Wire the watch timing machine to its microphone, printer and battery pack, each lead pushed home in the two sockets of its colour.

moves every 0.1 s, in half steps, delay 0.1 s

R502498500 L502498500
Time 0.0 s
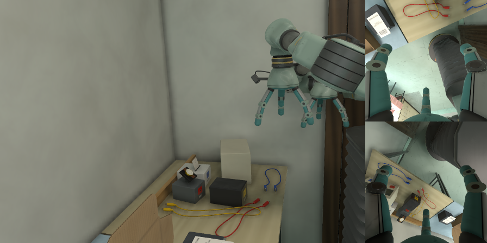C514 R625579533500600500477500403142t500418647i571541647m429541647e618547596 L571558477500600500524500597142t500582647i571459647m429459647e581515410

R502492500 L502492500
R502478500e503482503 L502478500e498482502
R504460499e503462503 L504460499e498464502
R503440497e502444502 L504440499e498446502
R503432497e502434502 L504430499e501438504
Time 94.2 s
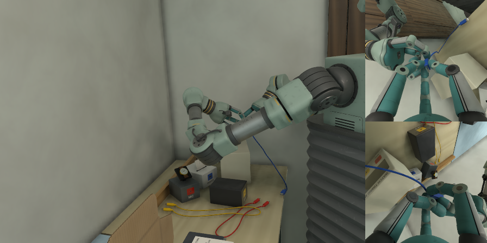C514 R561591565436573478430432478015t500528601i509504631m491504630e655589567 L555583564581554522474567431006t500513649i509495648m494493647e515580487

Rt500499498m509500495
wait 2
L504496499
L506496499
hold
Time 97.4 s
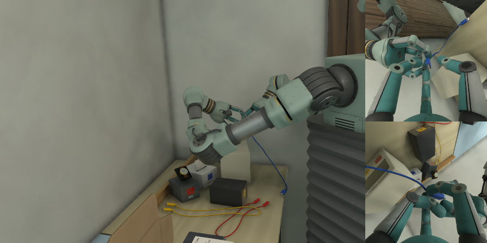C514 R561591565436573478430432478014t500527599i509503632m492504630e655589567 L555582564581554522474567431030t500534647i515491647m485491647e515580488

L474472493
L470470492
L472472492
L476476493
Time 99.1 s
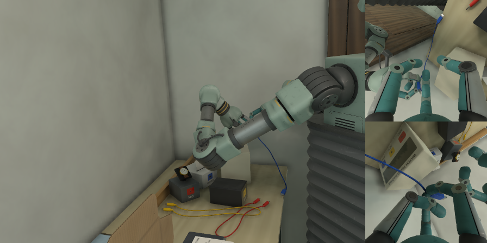C514 R570595583430569517429433478014t500527599i509503632m492504630e665599563 L562594557563576518436563457030t500534647i515491647m485491647e518585486

R534510575498534443500 L569568477522556555500e537532541
R533508571493532440500 L569568477517558554500e539530547
R535508570495528446500 L571568477516558554500e542528552
R536508562500524459500 L573570476511560553500
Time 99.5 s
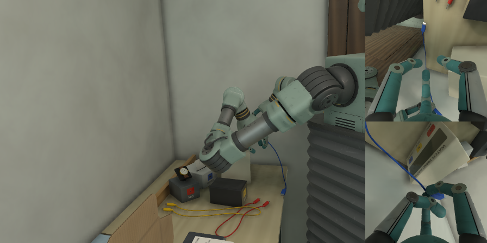C514 R577598596455583531411455492014t500527599i509503632m492504630e659591567 L572607553541590513411543487030t500534647i515491647m485491647e523590491

R532506553503518475500 L577572476507560552500e536504564
R523504532503510487500 L581578475503562551500e534494575
L580582473498560549500e540488582
R507498505 L578584473497554542500e545494578
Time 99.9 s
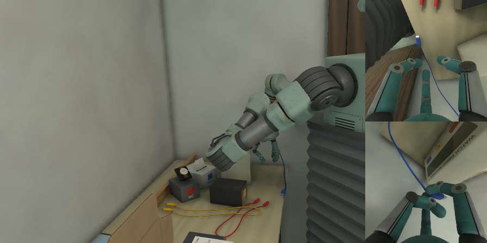C514 R582600606474590535404472503014t500527599i509503632m492504630e655584570 L583619550517598508403515520030t500534647i515491647m485491647e529592501

L568580475495544534500e547498566
L549574481495530524500e542516536
L530564486497518513500e534530505
L514544491
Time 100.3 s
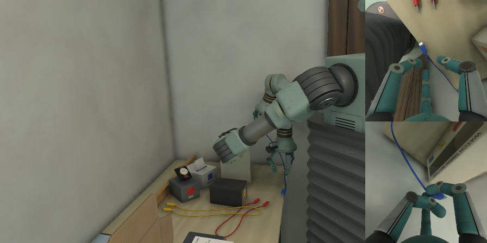C514 R582600606475590536404473503014t500527599i509503632m492504630e655584570 L594632546498600504411496545030t500534647i515491647m485491647e536591513

hold
hold
hold
hold
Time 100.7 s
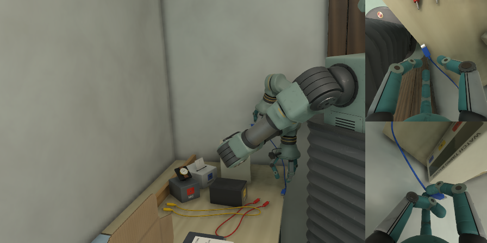C514 R582600606475590536404473503014t500527599i509503632m492504630e655584570 L595638545495600503413495548030t500534647i515491647m485491647e538595511

L502518491500502500500
L501540484500504500500
L500560480500506500500
L500564482e526558437
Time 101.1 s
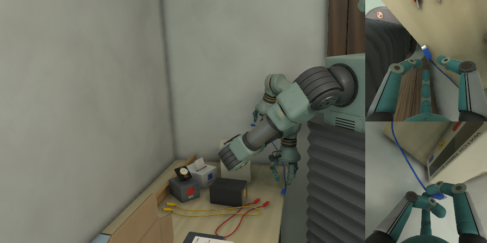C514 R582600606475590536404473503014t500527599i509503632m492504630e655584570 L595642544496600503413495549030t500534647i515491647m485491647e539597509

L500558490
L501546496
L497528503
L491512506
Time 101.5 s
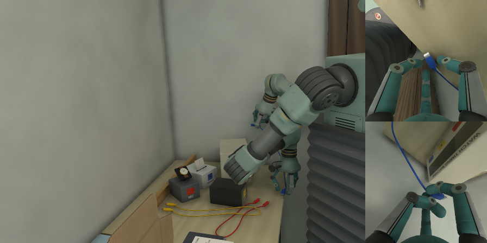C514 R582600606475590536404473503014t500527599i509503632m492504630e655584570 L595651542496600503414495551030t500534647i515491647m485491647e542605500

L483502506
L474498503500496500500
L465498501500494500500
L457496501500490502500
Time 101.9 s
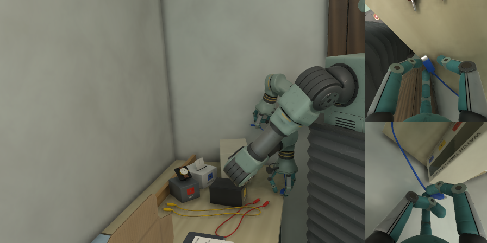C514 R582600606475590536404473503014t500527599i509503632m492504630e655584570 L592653543496600503414495550030t500534647i515491647m485491647e542606498

L449498503500488502500t500500499i502503500e477492476
L442498504500488502500i506510500
L431498504501486504500i505512500m503509497
L424500506501488506500i504513499m506518494
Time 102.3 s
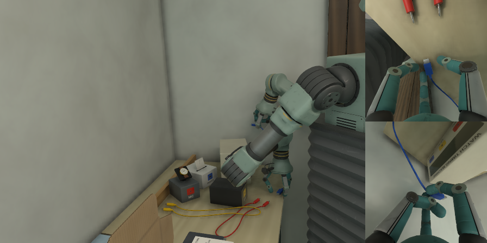C514 R583600606475590536404472503014t500527599i509503632m492504630e655584570 L588652543498600502411497545041t500534646i510478647m481481649e539605495

L418500507502488508500i503513500m509521494
L418502509502488510500t500500501m510521495
L428502509
L444502508502490508500
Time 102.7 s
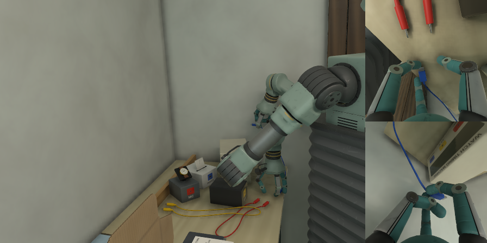C514 R583600606475590536404472503014t500527599i509503632m492504630e655584570 L580652543499600501409499541053t500534646i513488647m472456649e534603491

L457498507
L465492507
L469476509t500500499
L469456509m514528499
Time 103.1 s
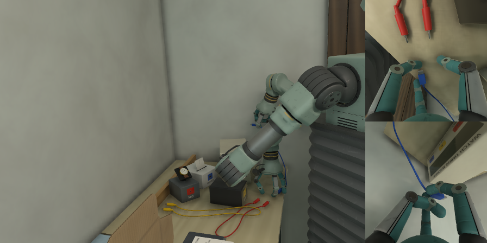C514 R583600606475590536404472503014t500527599i509503632m492504630e655584570 L579652543500600500409500541055t500534647i512489646m468453650e533602490

L470434511e474462530
L486420501503494503500
L501430496t500500501m502502500
L507442494
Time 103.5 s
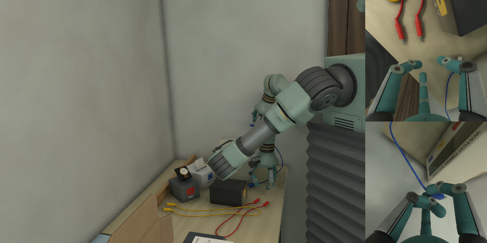C514 R582600607475590536404473503014t500527599i509503632m492504630e654584571 L574644544496600502407496538036t500534646i512489646m481480649e529597493

L507464496
hold
L502492500
hold
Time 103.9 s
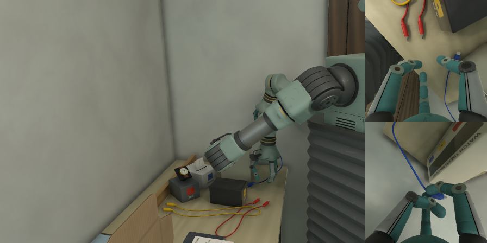C514 R583600606475590536404472503014t500527599i509503632m492504630e655584570 L575637544495600503407495537035t500534647i512489646m482481649e526592497

hold
hold
hold
R506506501 L501468506500494500500t500504493i507500486m488502488
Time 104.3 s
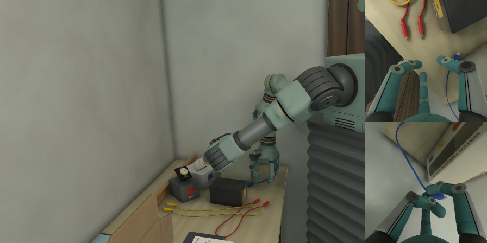C514 R582600606475590536404473503014t500527599i509503632m492504630e655584570 L575637544495600502407495537035t500534647i512489646m482481649e526591497

R509520504502502500500 L497438515500488500500t500500489m491503483
R512550508 L489402535502474500500t500498487
R513580512502504500500 L483386555502460498500t500492491m500502492e474402569
R515600513504504499500 L475390583501446496500m506504498e484406571
